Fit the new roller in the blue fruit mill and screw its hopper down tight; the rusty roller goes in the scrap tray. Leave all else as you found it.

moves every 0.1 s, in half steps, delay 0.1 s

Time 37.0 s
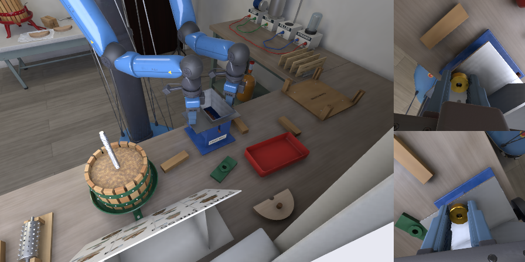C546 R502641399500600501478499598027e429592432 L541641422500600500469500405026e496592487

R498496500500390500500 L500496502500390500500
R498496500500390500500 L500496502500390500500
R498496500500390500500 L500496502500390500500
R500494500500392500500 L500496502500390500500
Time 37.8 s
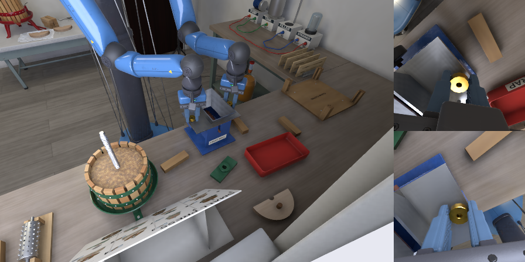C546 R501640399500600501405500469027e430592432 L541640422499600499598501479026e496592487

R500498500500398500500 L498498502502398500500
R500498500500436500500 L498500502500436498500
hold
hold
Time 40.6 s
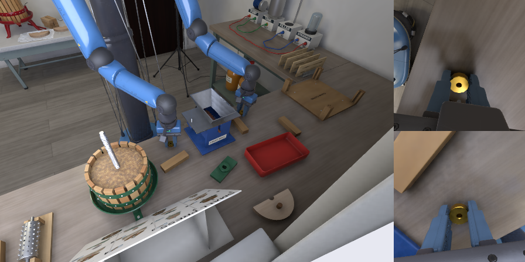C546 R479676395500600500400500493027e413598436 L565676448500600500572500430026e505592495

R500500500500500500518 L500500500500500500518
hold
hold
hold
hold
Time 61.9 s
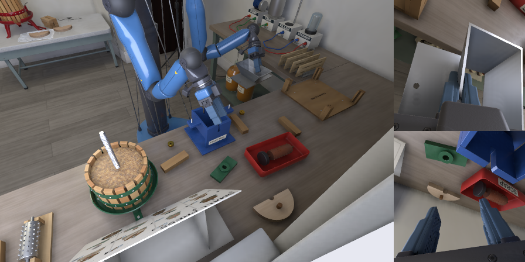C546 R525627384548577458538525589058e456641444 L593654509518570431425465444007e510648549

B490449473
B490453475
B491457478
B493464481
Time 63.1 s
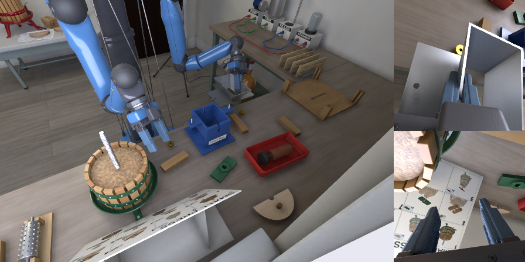C546 R478627355542577452549525583058e417641423 L561654471509570429418464454007e484648520

R492484483500502500500 B500500500
R488468465500506500500
R484450443502510498500
R476436424502512498500
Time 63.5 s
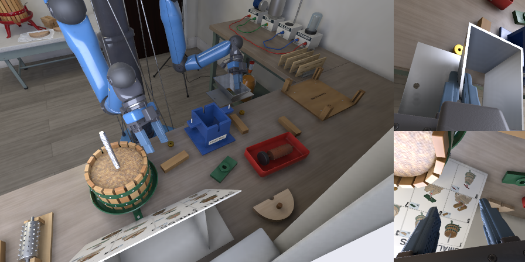C546 R476624351541577451551525582058e419639420 L560654470509570430418465454007e484648520

R462434411502514500500
R452440411502518502500
R440450412502520504500
R431462415501520506500
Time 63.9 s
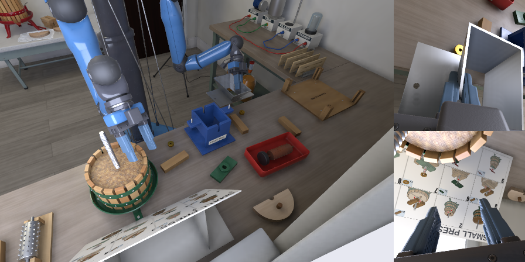C546 R469611333536578448560523577058e423629403 L561654470509570429418465454007e484648520

R421476418501520508500
R413486423499522508503
R404500428499524510500
R400512434499524512500
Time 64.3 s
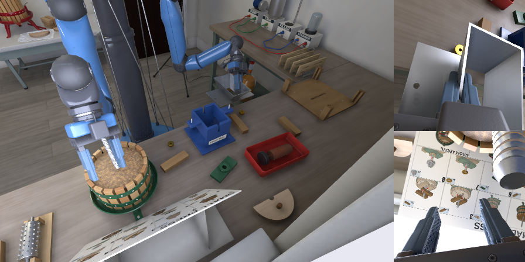C546 R452605314523580445569526567058e419622391 L561654470509570429418465454007e484648520

R399522440499522514500
R398530445499522514500
R398540453503524514500
R401552460508524515500
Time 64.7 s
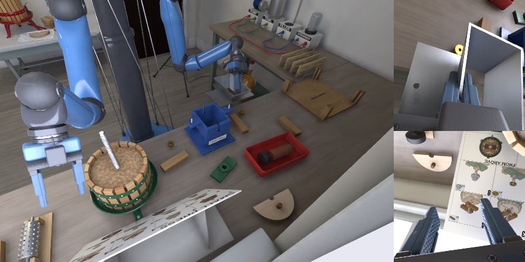C546 R429609301505582442577533554061e411620387 L561654470509570429418465454007e484648520

R406564470514524517500
R411576479518524518500
R421586490522524518500
R428594502526524517500
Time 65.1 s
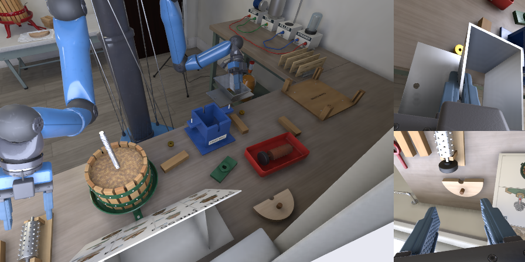C546 R408623293485586452582538543061e405620385 L560654470509570429418465454007e484648520

R435596509528524519500
R445592514528522517500
R459570514522518514500
R473548511515512510500
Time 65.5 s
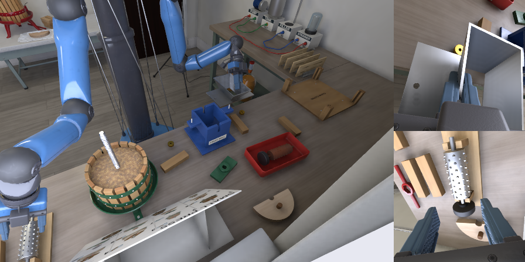C546 R394644295467591475584541537061e403619384 L560654470509570429418465454007e484648520

R487522505
hold
R498498500500500500500
hold
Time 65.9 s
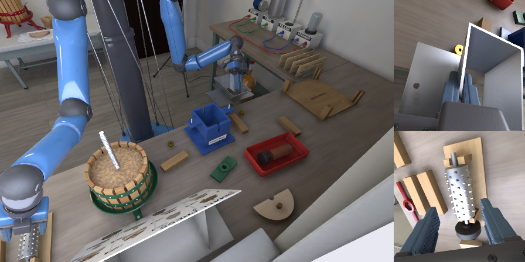C546 R390651296461591483584542535061e403618383 L561654470509570430418465454007e484648520

hold
R496514498
R491530495
R487544493
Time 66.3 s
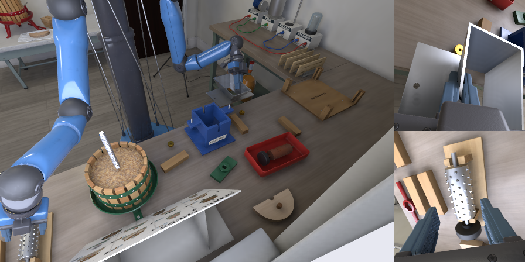C546 R390652296461591483584542535061e402618383 L561654470509570429418465454007e484648520

R483550492
R481550494
R481544494
R483536494
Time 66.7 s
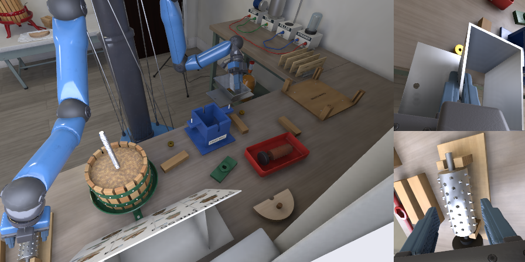C546 R386663294461591484584542535061e401618383 L560654470509570429418465454007e484648520

R485528494500500500460
R494516497500498500460
R498504500500498500460
hold
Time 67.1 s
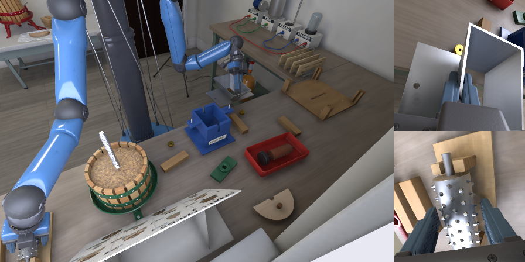C546 R384669293461591484583542536061e399618382 L560654470509570429418465454007e484648520

R500498500500500500460
R500498500500500500490
R500494500500500500490
R500476500500500500490
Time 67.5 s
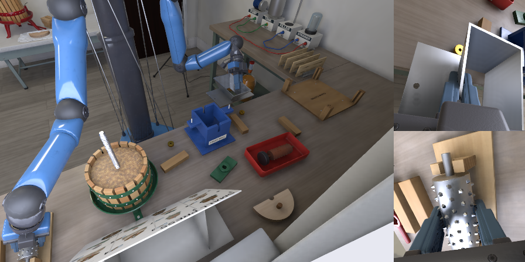C546 R384669293461591484583542536046e399618382 L560654470509570429418465454007e484648520

R500454500
R500434500
R501424506498498500500
R500434520500486500500
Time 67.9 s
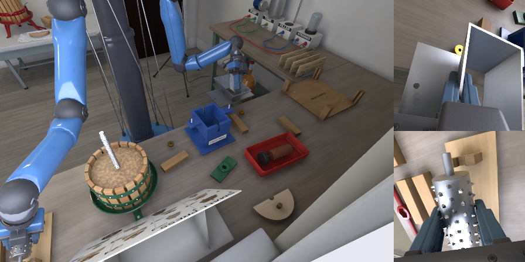C546 R384659293461591483583542536046e400617382 L560654470509570430418465454007e484648520

R500456540502468500500
R500476560502450502500
R500488578500436504500
R500492593499424508500
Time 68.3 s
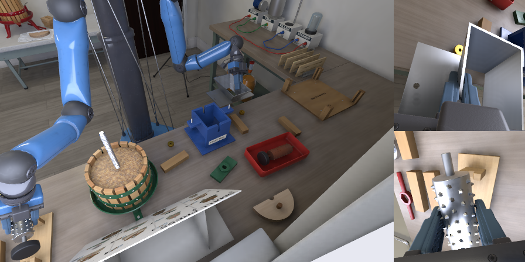C546 R384651303467591474569542559046e398625390 L561654470509570430418465454007e484648520

R501492602497418512500
R503492606494416517500
R503492604490416521500
R502492598488422523500
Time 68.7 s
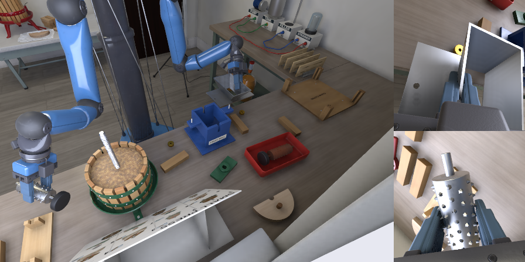C546 R385649325481587454517549585046e395641415 L560654470509570430418465454007e484648520

R502492590486430524500
R502494574486444522500
R500494558488456519500
R500494540492470515500
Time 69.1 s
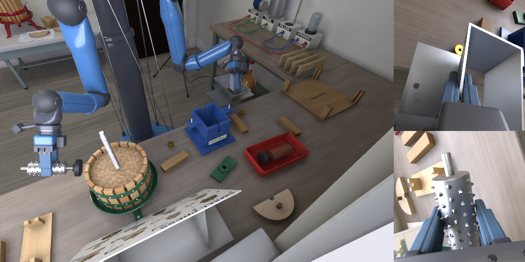C546 R386648343493579439467556576046e393648441 L560654470509570429418465454007e484648520

R501496526495482509500
R501498512
R500498504498498500500
hold
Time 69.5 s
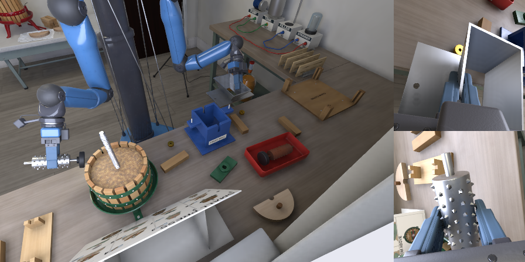C546 R386647348496577436455556570046e394648451 L560654470509570430418465454007e484648520

R498498502500500500500
hold
R498492500 L500492502
R500480500e500484498 L500480502e500484500
R500468502e500468502 L500468502e498468500
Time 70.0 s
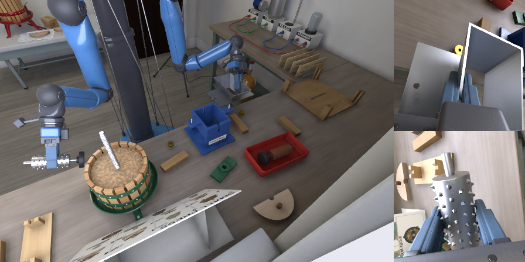C546 R386647348496577436454556570046e394648451 L561653470509570430418465454007e484648520

R498460502e500460502 L498460502e498460500
R498452502e500460496 L498452502e502460500
R500444502e499460490 L498446500e506458499
R500450500e499460494 L500452500e504460500
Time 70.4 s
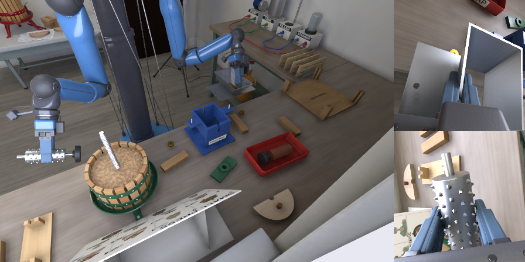C546 R386637348496577436455556570046e394640450 L561644470509570429418465454007e484640520

R500458500e500460500 L500458500e502460500
R500458502e500460502 L500458502e500460500
R498456504e500460500 L498456502e500460500
R498458502e500460500 L498458502e500460500
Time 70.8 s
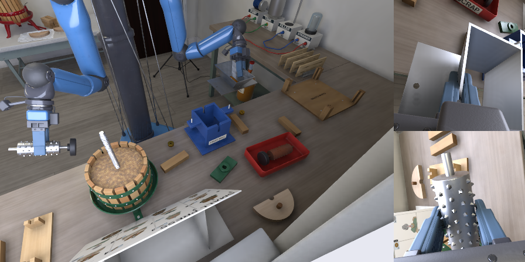C546 R386628348496577436455556570046e394631450 L561634470509570430418465454007e485631520

R500458502e500460500 L498458502e500460500
R500458502e500460500 L500458502e500460500
R500456502e500460500 L500456500e502460500
R498456500e500460498 L500456500e502460500
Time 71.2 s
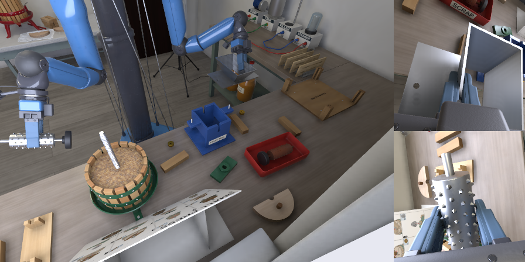C546 R386619348496577436455556570046e394622450 L561625470509570430418465454007e485622520

R498458500e500460500 L498458502e500460500
R500458502e500460500 L498458502e500460500
R500458502e500460500 L498458502e500460500
R498458502e500460500 L500458502e500460500
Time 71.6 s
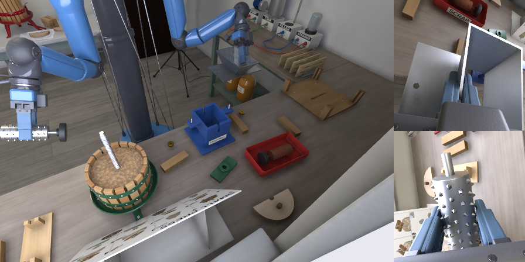C546 R386610348496577436455556570046e394613450 L560616470509570430418465454007e485613520

R498458502e500460500 L500458502e500460500
R500462502e500460504 L500462502e498460500
R500470502e501460510 L498472502e494460501
R500482502e501476508 L498484500e494476501
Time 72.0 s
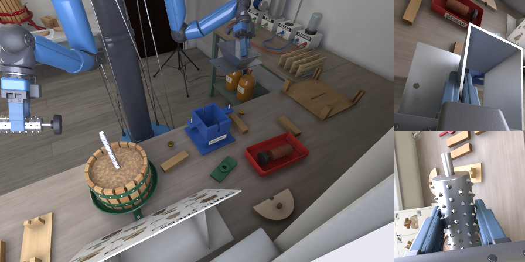C546 R386602348496577436455556570046e394604450 L561608470509570430418465454007e485604520

hold
hold
hold
hold
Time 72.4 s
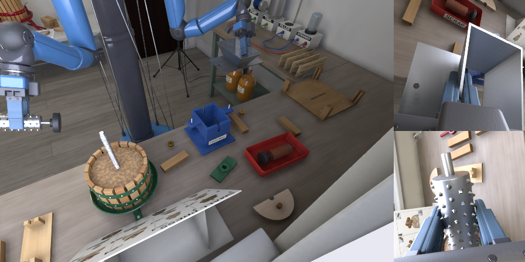C546 R386601348496577436455556570046e394601451 L560607470509570430418465454007e484601520

hold
R519502512500494502500
R545508521500486504500
R572514535503478508500
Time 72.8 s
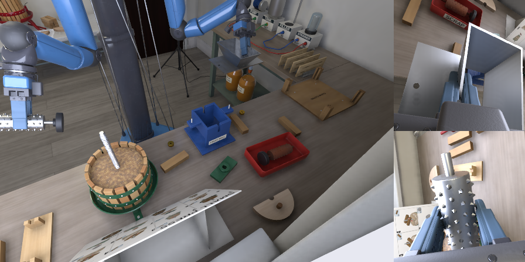C546 R389602349497577436452555568046e394601452 L560607470509570430418465454007e484601520

R595518542503472510500
R604520547503470512500
R606522549503468512500
R606524549505466512500 L498496502
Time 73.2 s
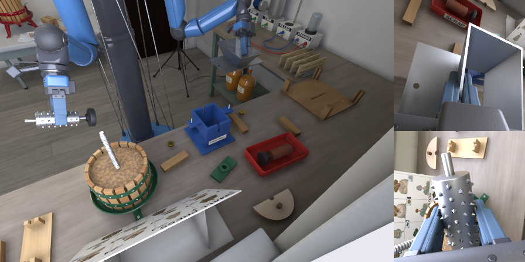C546 R410606358503578438434548558046e392601461 L561607470509570430418465454007e484601520

R604524547505468512500
R604524549505468513500
R606524549508468515500
R606524549510468515500
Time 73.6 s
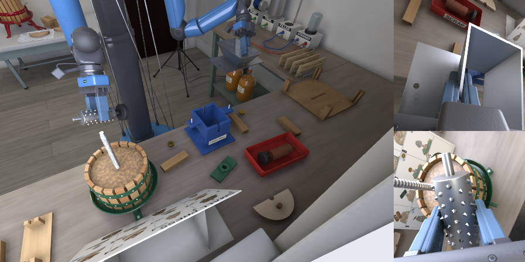C546 R433612369509581442417538541046e386600461 L560607470509570430418465454007e484601520

R606524549510468515500
R604524549510466515500
R604522551512466515500
R604522551514468515500
